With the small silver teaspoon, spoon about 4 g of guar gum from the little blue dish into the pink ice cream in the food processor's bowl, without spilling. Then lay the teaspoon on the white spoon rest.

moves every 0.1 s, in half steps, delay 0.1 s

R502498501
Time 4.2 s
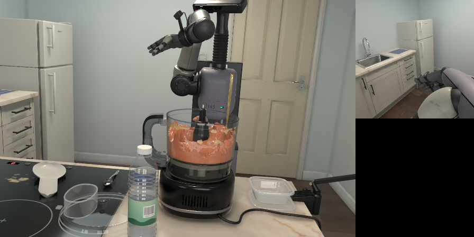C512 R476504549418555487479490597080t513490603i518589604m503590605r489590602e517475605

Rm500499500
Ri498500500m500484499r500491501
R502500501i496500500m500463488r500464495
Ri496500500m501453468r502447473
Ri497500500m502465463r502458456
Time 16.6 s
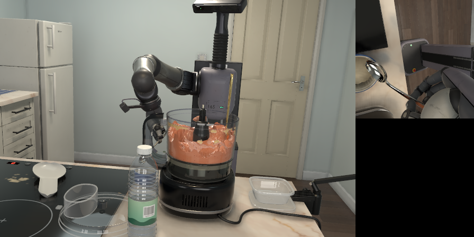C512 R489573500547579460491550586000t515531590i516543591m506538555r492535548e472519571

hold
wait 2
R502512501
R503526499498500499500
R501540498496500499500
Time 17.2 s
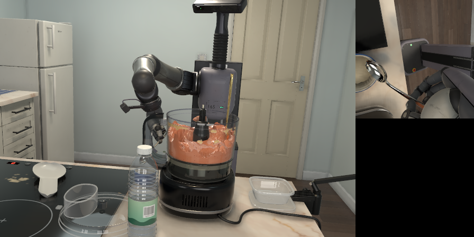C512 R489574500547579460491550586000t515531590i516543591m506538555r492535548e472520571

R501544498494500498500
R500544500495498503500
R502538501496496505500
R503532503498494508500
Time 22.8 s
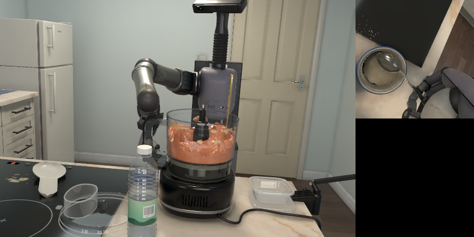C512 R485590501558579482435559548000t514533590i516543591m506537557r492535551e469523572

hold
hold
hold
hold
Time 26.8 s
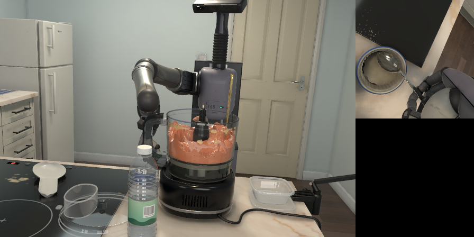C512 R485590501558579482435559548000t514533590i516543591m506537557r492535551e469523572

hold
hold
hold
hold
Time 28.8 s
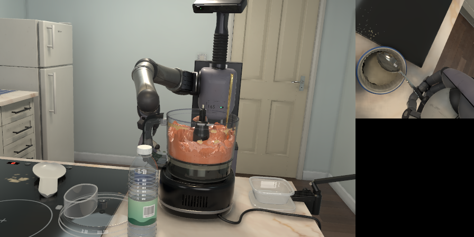C512 R485590501558579482435559548000t514533590i516543591m506537557r492535551e469523572

hold
hold
hold
hold
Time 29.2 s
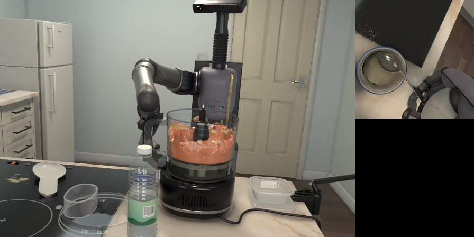C512 R485590501558579482435559548000t514533590i516543591m506537557r492535551e469523572

hold
hold
hold
hold
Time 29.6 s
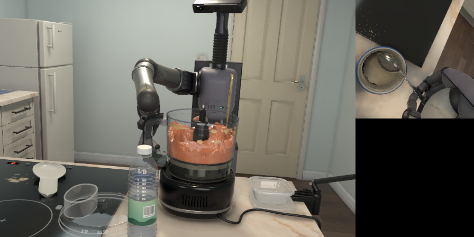C512 R485590501558579482435559548000t514533590i516543591m506537557r492535551e469523572

hold
hold
hold
hold
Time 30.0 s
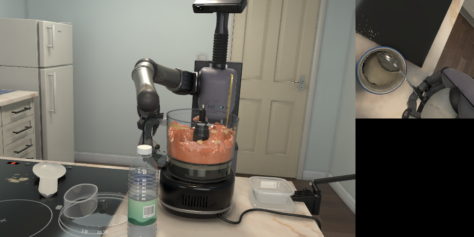C512 R485590501558579482435559548000t514533590i516543591m506537557r492535551e469523572

hold
hold
hold
hold
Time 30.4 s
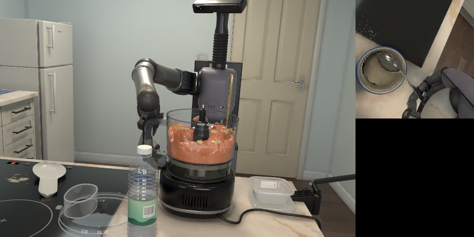C512 R485590501558579482435559548000t514533590i516543591m506537557r492535551e469523572

hold
hold
hold
R501500504498504499500t500501500i500499500m500500501
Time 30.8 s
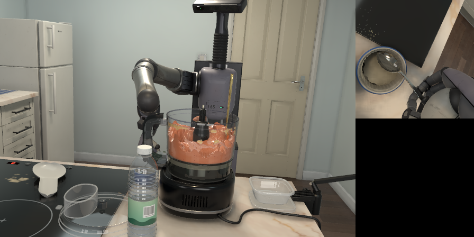C512 R485590501558579482435559548000t514533590i516543591m506537557r492535551e469523572

R500500506495510496500t500495501i500506501m500500502r500499502
R499502508493516496500t499489502i498514501m499500504r500499504
R499502508492520493500t500487501i498515500m499500504r500499504
R501502511492522493500i498512499m500499503
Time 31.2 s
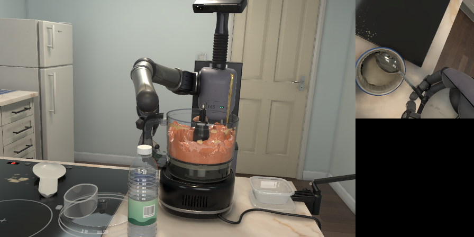C512 R485590502559578477439561550005t514526591i515552592m505537560r492534554e466522574

R501502509490522493500t500496499i499505499m500500502
R501502511490522493500i500501500
R499502510490522493500
R499502508492520493500
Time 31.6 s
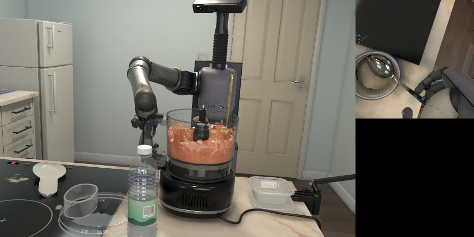C512 R485591503558574465448567553015t514520591i514559591m505536562r492533555e461521578

R499502508492516493500
R502502507495510496500
hold
hold
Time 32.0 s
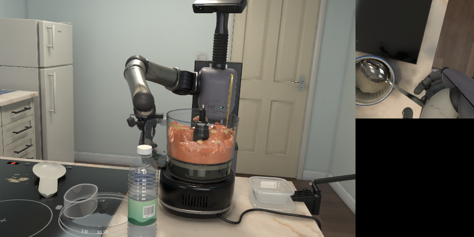C512 R485591504557570457455570555015t514520590i514559592m505536562r492533555e459521580

R502498501
hold
hold
hold
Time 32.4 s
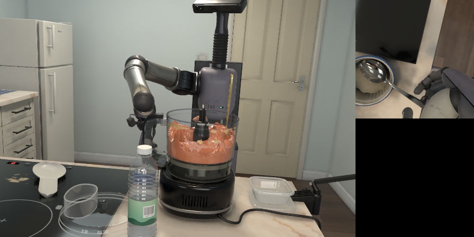C512 R485591504557570457455570555015t514520590i514559592m505536562r492533555e459521580

hold
hold
hold
hold
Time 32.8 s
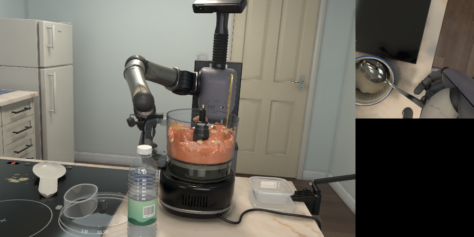C512 R485591504557570457455570555015t514520590i514559592m505536562r492533555e459521580

hold
hold
hold
hold
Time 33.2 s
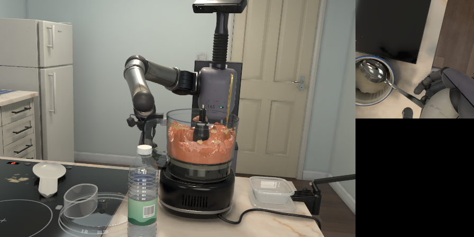C512 R485591504557570457455570555015t514520590i514559592m505536562r492533555e459521580

hold
hold
hold
hold
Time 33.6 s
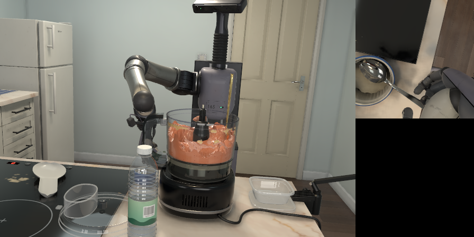C512 R485591504557570457455570555015t514520590i514559592m505536562r492533555e459521580

hold
hold
hold
hold
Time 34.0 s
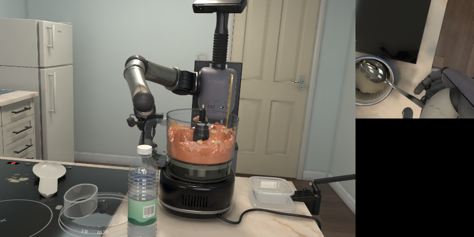C512 R485591504557570457455570555015t514520590i514559592m505536562r492533555e459521580

hold
Rt501505500i501495500
R499498502
Ri500495500
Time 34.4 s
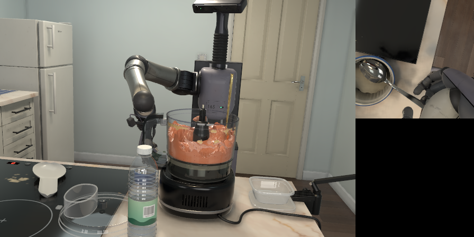C512 R485591504557570457455570555010t514523591i515556592m505536562r492533555e459521580

Ri500495500
Rt500501500i500495500
Rt500501500i501495500
R502498501t500503500i501495500
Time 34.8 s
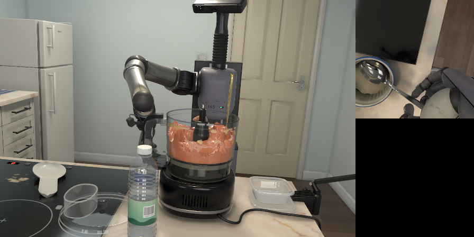C512 R484591504557570457455570555005t515526591i515550592m505536562r492533555e459521580

Rt500503500i501495500
R502492501t500503500i501495500
R503484503t500504500i500495499
R503472503500502500500t500504500
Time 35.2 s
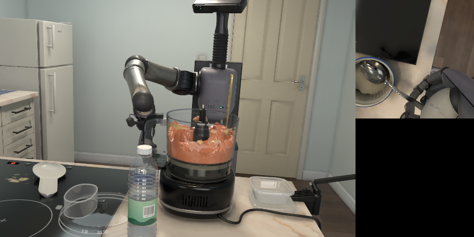C512 R484590504557570457455570555000t515529591i516544592m505536562r492533555e459520580

R505464504502504501500t500504500i500499500
R506456502507508498500t500501499i500498499
R509454499513512498500t500504497i501495497m500500498r500501498
R510452495520520496500t501506495i502492494m500500497r500500497
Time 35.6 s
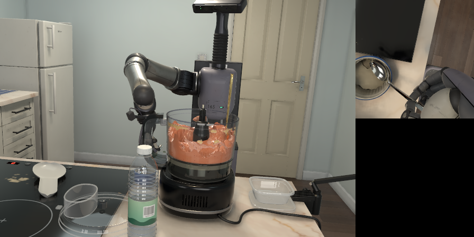C512 R485584504556571457458569559000t515531591i516543592m505536562r492534555e459518581

R513454492525526493500t501507496i502493495
R516456490530532493500t501507496i502493496m500500497r500500498
R516458488530532493500r500500498
R516462490530530493500m500500497r500500498
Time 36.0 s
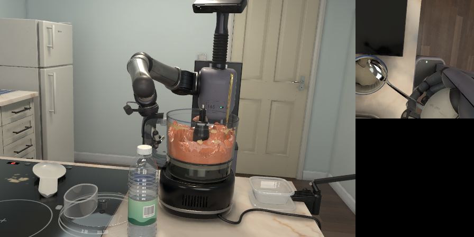C512 R486577502552575460471560575000t515532590i516542591m505536558r492534551e465517576

R515468492525526493500r500500498
R512476495518518495500
Rm500500498r500501498
hold
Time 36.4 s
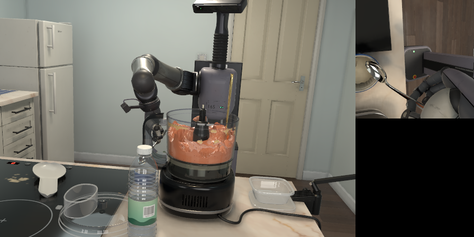C512 R488573501550579463482551584000t515532590i516542591m505537556r492534549e471519572

hold
Rm500501498r500501499
hold
hold
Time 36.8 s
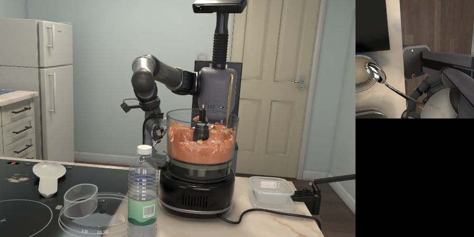C512 R488573501550579463482551584000t515532589i516542591m505537553r492535548e471519571

hold
hold
hold
R502512501501500503500
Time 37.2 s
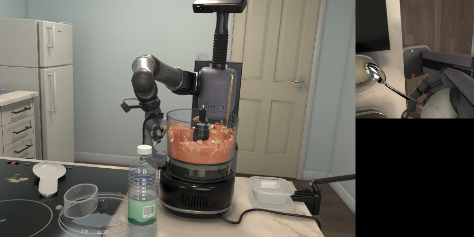C512 R488573501550579463482551584000t515532589i516542591m505538553r492536548e471519571

R502526501503498503500
R503540499505496504500
R503546497505496504500
R503544499505496506500
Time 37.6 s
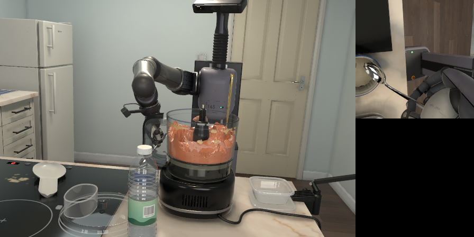C512 R488579501549580466480548585000t515532589i516542591m505538553r492536548e473522570

R502540501502496507500
R501532504499494510500
R501528504498490512500
R498520506496482513500
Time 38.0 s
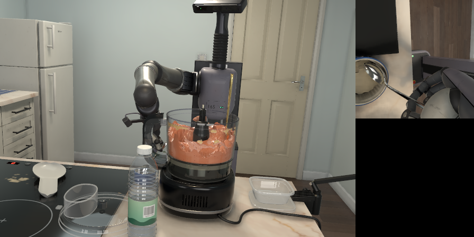C512 R488585501546583468475547585000t515532589i516542591m505538553r492536548e474524568

R494516505495472517500
R490510505493462517500
R486508504491456516500
R486508504490454512500
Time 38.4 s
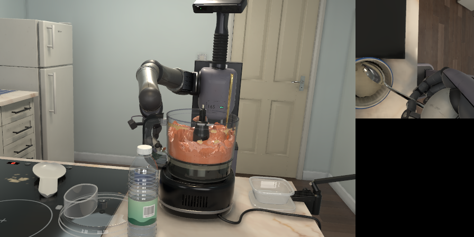C512 R486588501544585473456547577000t515532589i516542591m505538553r492536548e474523569

R486506504491452510500
R486504504492452506500
R487502502492452504500
R491502501494458500500
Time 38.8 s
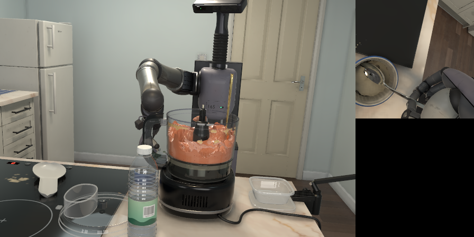C512 R483589502547586481436548559000t515532589i516542591m505538553r492536548e473522570

R498502499494464498500
R509502499493478496500
R515502499494492494500
R518500502491504489500
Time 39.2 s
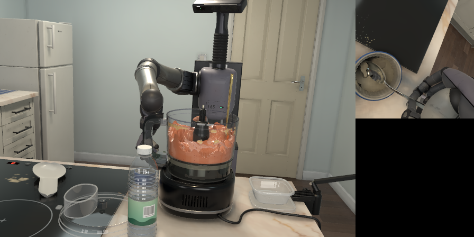C512 R484590502551585486428551547000t515532589i516542591m505538553r492536548e471522570

R518500504491510482500
R515500505486516477500
R513500506482520469500e456494532
R508500507477524466500e445498541
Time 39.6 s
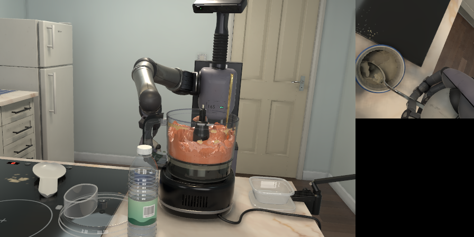C512 R486590502559577476438562548000t515532589i516542591m505538553r492536548e466522574

R506500508475524467500
R503502509470522468500
R503502509467520471500
R498500512463514478500
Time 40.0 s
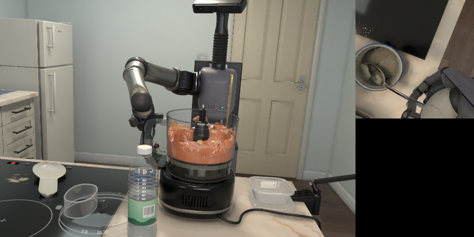C512 R487590502568560457458579544000t515532589i516542591m505538553r492536548e456523582

R498498514458510487500
R495496515454508492500
R495492515452506493500
R496486511453504489500
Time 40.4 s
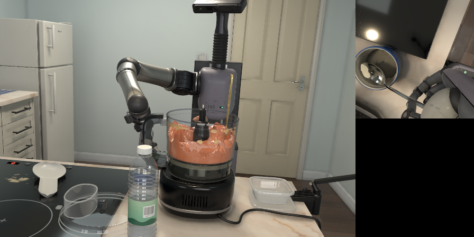C512 R486589504569542441465591525000t515532589i516542591m505538553r492536548e448524592

R497482510454504487500
R498480508456502486500
R498480508460502487500
R498486506471502491500
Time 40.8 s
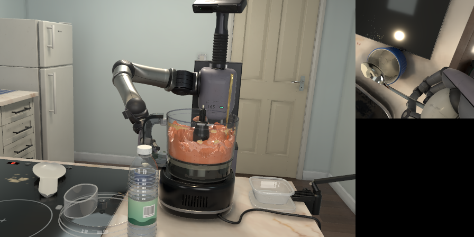C512 R485586504570521432473596501000t515532589i516542591m505538553r492536548e442528602

hold
hold
hold
hold
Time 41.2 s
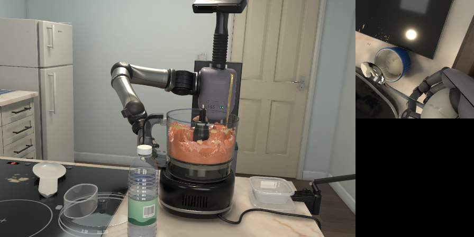C512 R485585505570515430475597495000t515532589i516542591m505538553r492536548e441529604

hold
hold
hold
R509468492495508496500
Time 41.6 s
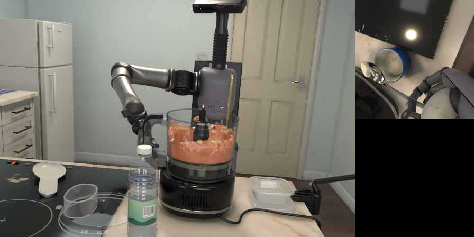C512 R485585505570515430475597495000t515532589i516542591m505538553r492536548e441529604

R516436484488518490500
R522402476481526486500
R527388473478532485500
R532380472478534483500e520432498
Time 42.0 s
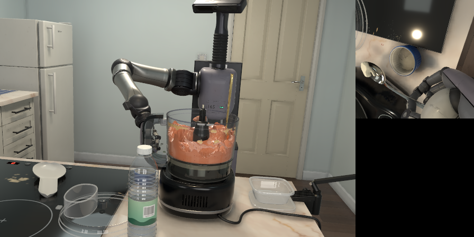C512 R487572501562505421480597490000t515532589i516542591m505538553r492536548e442523604

R534378471478536483500e516454495
R541384471480540483500
R545390470481542486500
R558406470485546489500
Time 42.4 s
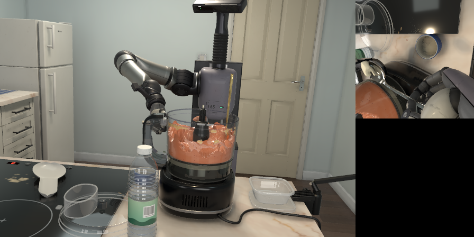C512 R493553496544491410485597483000t515532589i516542591m505538553r492536548e444517602

R568420471488548492500
R582436473494550494500
R589446476497550495500
R593454477501550496500
